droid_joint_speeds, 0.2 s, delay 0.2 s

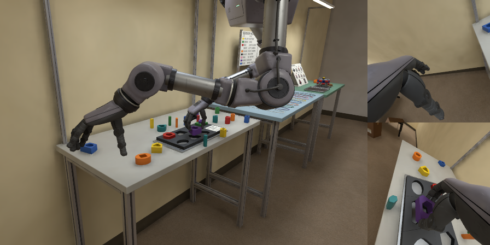R joints -46 0 113 17 -31 -28, 173 -239 925, 1 -1 -100, 96 27 0, 52, tips 14 12 124, 23 79 126, 5 79 125, -12 42 56, -28 39 51. L joints -3 20 105 22 -58 -7, 493 357 1074, 12 3 -99, -98 18 -11, 96, tips 15 12 123, 26 -105 124, 5 -106 125, -16 -106 122, -40 -102 103. Torso joints 726. Base. Camera 329 972 1340, -7 -95 -31, -100 7 2

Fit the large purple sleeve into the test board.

[0.01, 0.02, -0.01, 0.05, -0.02, -0.03, 0.61, 0.000, 0.000, 0.000, 0.000, 0.000, 0.000, 0.000, 0.000, 0.000, 0.000, 0.000, 0.000, 0.000, 0.000, 0.000, 0.00, 0.00, 0.00, 0.00, 0.00, 0.00, 0.00, 0.000, 0.000, 0.000, 0.000, 0.000, 0.000, 0.000, 0.000, 0.000, 0.000, 0.000, 0.000, 0.000, 0.000, 0.000, 0.000, 0.000, 0.000, 0.00]
